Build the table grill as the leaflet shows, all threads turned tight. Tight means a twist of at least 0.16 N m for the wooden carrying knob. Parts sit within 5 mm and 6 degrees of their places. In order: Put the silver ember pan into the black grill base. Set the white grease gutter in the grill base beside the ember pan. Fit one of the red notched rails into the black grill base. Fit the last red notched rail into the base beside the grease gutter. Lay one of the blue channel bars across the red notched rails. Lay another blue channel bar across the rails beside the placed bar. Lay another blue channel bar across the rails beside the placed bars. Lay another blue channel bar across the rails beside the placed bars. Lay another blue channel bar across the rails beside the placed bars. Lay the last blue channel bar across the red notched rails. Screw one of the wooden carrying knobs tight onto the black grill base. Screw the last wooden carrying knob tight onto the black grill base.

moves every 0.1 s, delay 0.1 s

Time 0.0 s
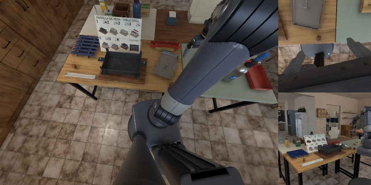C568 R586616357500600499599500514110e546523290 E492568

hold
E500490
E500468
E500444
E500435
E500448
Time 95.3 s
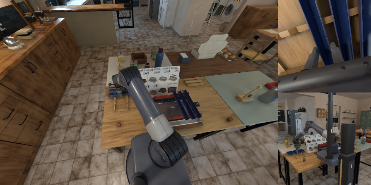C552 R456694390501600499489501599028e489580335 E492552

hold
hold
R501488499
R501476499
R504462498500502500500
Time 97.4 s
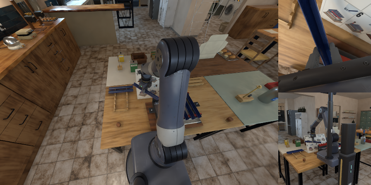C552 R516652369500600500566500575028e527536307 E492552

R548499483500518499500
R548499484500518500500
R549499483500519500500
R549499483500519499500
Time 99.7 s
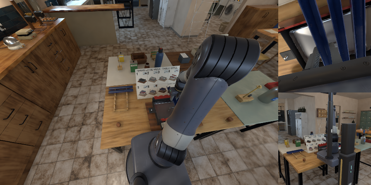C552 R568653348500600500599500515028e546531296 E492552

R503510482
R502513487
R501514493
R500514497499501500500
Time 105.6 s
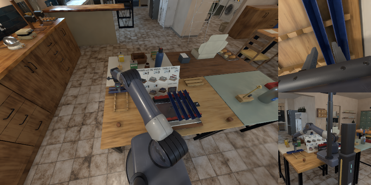C552 R453688402500600499489501599039e490587338 E492552

R503515500
R501508499
hold
R501499499
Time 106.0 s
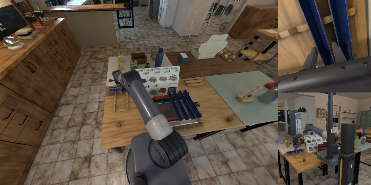C552 R454694402500600499489501599039e490590340 E492552

R501499499500500500461
hold
hold
hold
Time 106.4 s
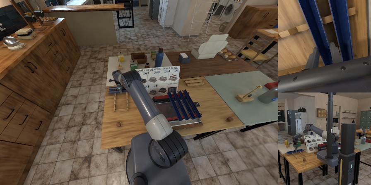C552 R454694402501600499489501599028e490590340 E492552

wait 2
R501489500
R501478500
R501464499
R501453499
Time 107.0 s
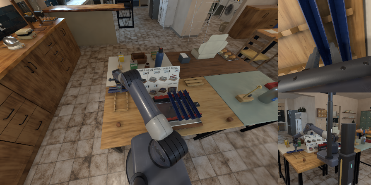C552 R455690402500600499489501599028e490587339 E492552

R501446499
R501446499
R502445498
R506447497500502500500
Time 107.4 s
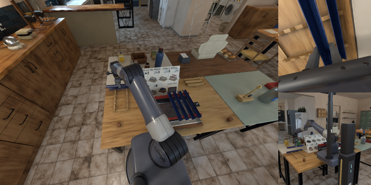C552 R454669402500600499490501599028e493575335 E492552

R517454492500506500500
R528466485500511500500
R537480481500515500500
R541494478500518500500
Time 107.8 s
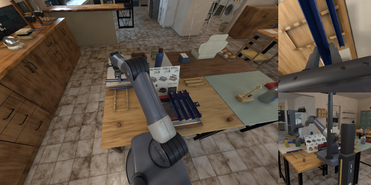C552 R461650399500600500499500600028e499562328 E492552

R543501478500518500500
R544500477500518500500
R544500477500518500500
R544500477499519500500
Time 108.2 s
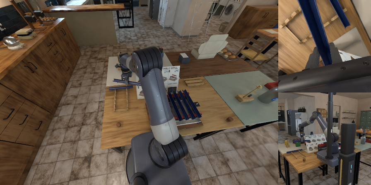C552 R479649389500600500525500597028e509549321 E492552

R543500478499518500500
R543501478500518499500
R544501477500518499500
R543500477500518500500
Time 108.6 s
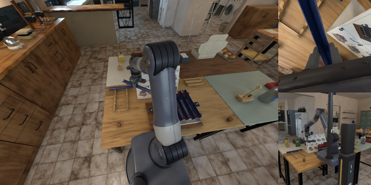C552 R497650380500600500551500586028e518541314 E492552

R543500478500518500500
R543501478500518500500
R543501478500518500500
R543500477500518499500
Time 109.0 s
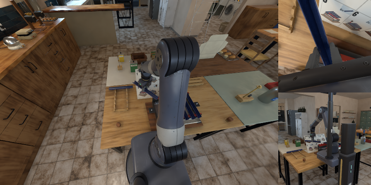C552 R515650370500600500572500569028e526536307 E492552

R542500478500518499500
R543501478499518500500
R544501478499519500500
R543501478500518499500
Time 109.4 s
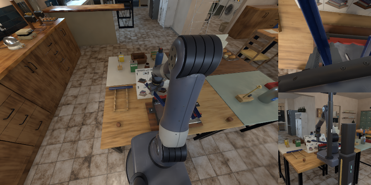C552 R534651361500600500588500547028e534532301 E492552

R541501478500517499500
R537500480500516500500
R530500485500513500500
R520500490500508499500
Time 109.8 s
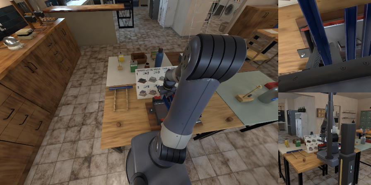C552 R551652351500600500598500522028e540530295 E492552

R510500495500504499500
hold
hold
hold
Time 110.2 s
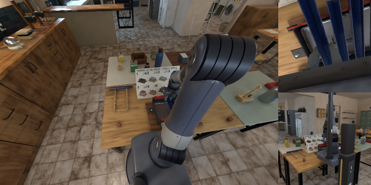C552 R557652349500600500599500514028e541530294 E492552

hold
hold
R499500500
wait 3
R501501492
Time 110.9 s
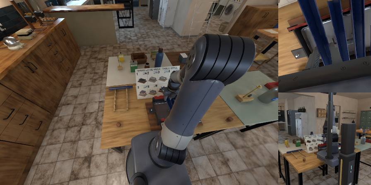C552 R556652349500600500599500514028e541530294 E492552

R502503485
R503506481
R503510481
R501513486
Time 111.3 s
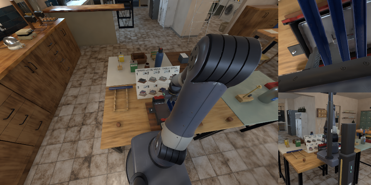C552 R557655343500600500599500514028e542529292 E492552

R500514493
R501514497
R501512499
R500507500
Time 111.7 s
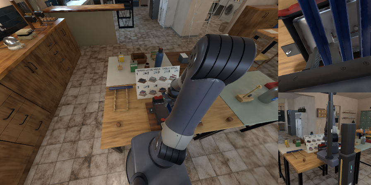C552 R557661340500600500599500514028e543531295 E492552

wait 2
R500501500
R500500500500500500510
R500500500500500500508
hold
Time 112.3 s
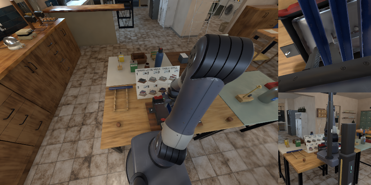C552 R557661340500600500599500514028e543531296 E492552

hold
hold
hold
R500488499
R497478501500499500500
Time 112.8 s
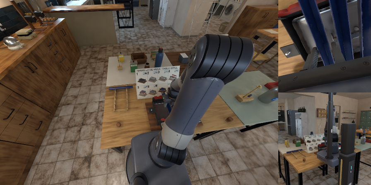C552 R557661340500600500599500514036e543531296 E492552

R487474508500495500500
R474476517500490500503
R463487524500485500500
R456498529500482501500
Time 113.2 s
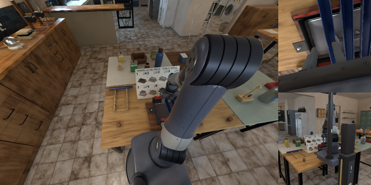C552 R550651345501600500597499524039e539528290 E492552

R454506531499481501500
R453510531500481500500
R453512530500481500500
R454512530500481501503
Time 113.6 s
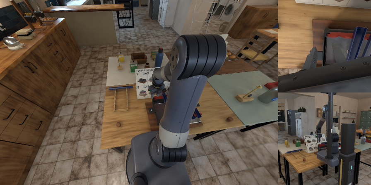C552 R530653358501600500586499550039e533532299 E492552

R455512531500482501500
R454513531500482501500
R454513530501481501500
R455512530501481501500
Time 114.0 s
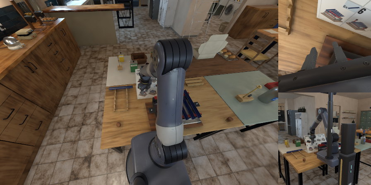C552 R510659372501600499569500572042e524539312 E492552

R454512531500481501500
R455512530500482500500
R456512529501482500503
R455511529501482501500
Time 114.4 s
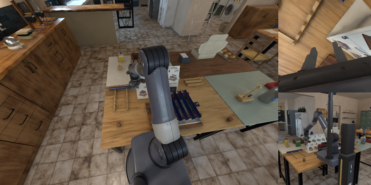C552 R490664385501600499547500588043e513549323 E492552

R455511530500481501500
R454512531500481501500
R455512530501482501500
R456511529501482500500
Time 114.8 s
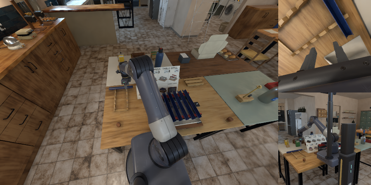C552 R470670399500600499520501598045e502564332 E492552

R458510529501483500500
R460510528500484501500
R469507521500487501500
R479504514501491501500
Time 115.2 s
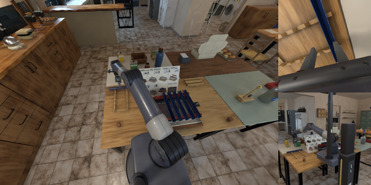C552 R453675411501600498495502600045e492587340 E492552

R489500508501495501500
hold
hold
hold
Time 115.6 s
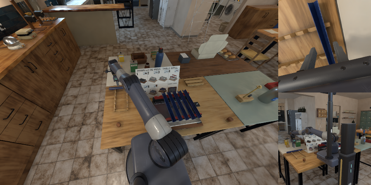C552 R448676414501600499489501599045e489600342 E492552

R501499500
R501500500
R504505499
R507512499501500500496
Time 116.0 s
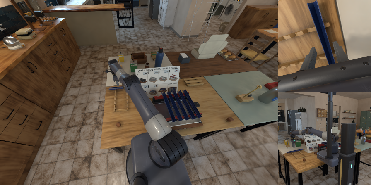C552 R448676414500600499489501599045e489600342 E492552

R510520500
R511526500
R509526499
R506522499500501500497
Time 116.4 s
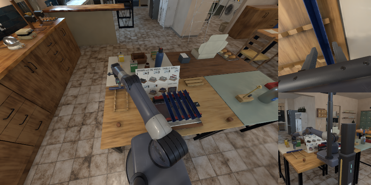C552 R452686414501600499489501599041e490601343 E492552

R503519499
R502516500
R501509500
hold
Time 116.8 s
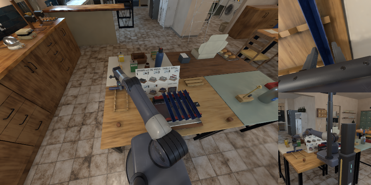C552 R453694414501600499490501599038e491606344 E492552

hold
R501499499500500500462
hold
hold
hold
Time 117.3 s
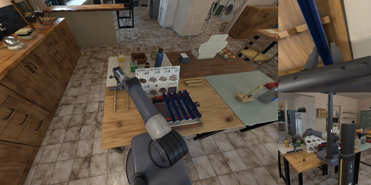C552 R453694414501600499490501599028e491607344 E492552

hold
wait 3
R501498498
R502498498
hold
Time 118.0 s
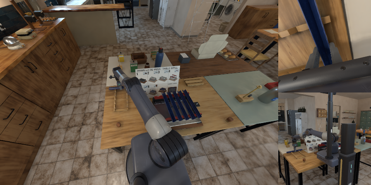C552 R453694414501600499490501599028e491606344 E492552

hold
hold
R501488499
R501476499
R501461499
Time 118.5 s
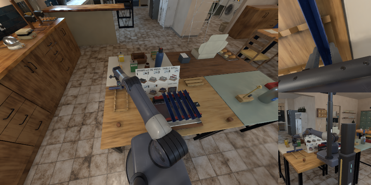C552 R454691414501600499490501599028e491605343 E492552

R501451499
R501444499
R501443499
R501443499
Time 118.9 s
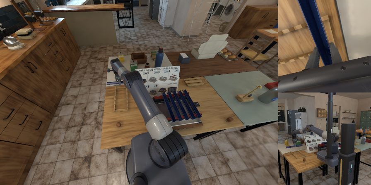C552 R454671414501600499490501599028e492593342 E492552

R501442499
R501444499
R503444498
R509446493500503500500
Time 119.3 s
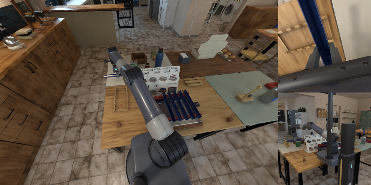C552 R453647414501600499490501599028e493585339 E492552

R517451487500507500500
R526465481500512500500
R533483476500515500500
R538498472500517500500
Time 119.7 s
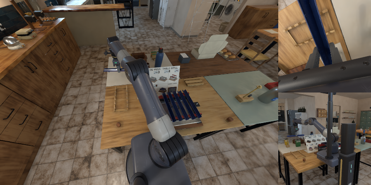C552 R461630408501600500503500600028e498569334 E492552

R540506471500519500500
R541510470500519500500
R541511470499519500500
R541511470499519500500
